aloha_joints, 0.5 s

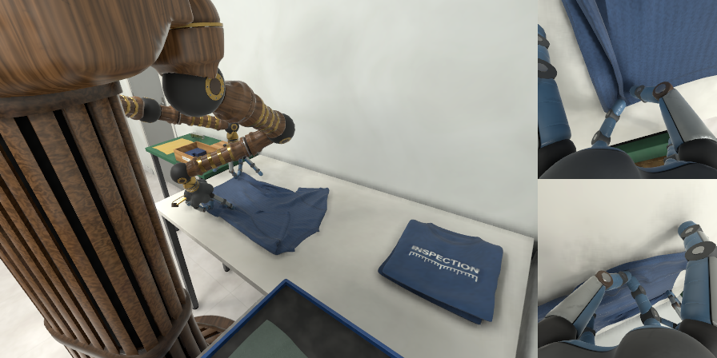R joints 14 64 -125 116 23 -88 119, 475 65 20, 50 1 -86, 86 2 50, 0, tips 0 -3 177, 116 0 177, 0 9 179, -116 0 177. L joints 13 71 -104 52 85 -70 41, 795 67 22, -6 0 -100, -100 3 6, 19, tips 0 20 179, 146 0 158, -1 -19 179, -146 0 158. Torso joints 441. Base. Camera -422 -579 694, 83 31 -47, 31 -95 -8
[0.224, 1.246, -1.810, 0.909, 1.485, -1.228, 0.710, 0.10, 0.000, 0.020, 0.179, 0.146, 0.000, 0.158, -0.001, -0.019, 0.179, -0.146, 0.000, 0.158, 0.245, 1.125, -2.180, 2.025, 0.398, -1.534, 2.075, 0.00, 0.000, -0.003, 0.177, 0.116, 0.000, 0.177, 0.000, 0.009, 0.179, -0.116, 0.000, 0.177, 0.441, 0.000, 0.000, 0.000]

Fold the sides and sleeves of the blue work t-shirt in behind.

[0.109, 1.229, -1.759, 0.699, 1.498, -1.210, 0.534, 0.15, 0.000, 0.020, 0.179, 0.146, 0.000, 0.158, 0.000, -0.029, 0.183, -0.145, 0.000, 0.158, 0.246, 1.125, -2.180, 2.023, 0.399, -1.531, 2.074, 0.00, 0.000, 0.017, 0.163, 0.116, 0.000, 0.177, 0.000, -0.024, 0.154, -0.116, 0.000, 0.176, 0.440, 0.000, 0.000, 0.000]
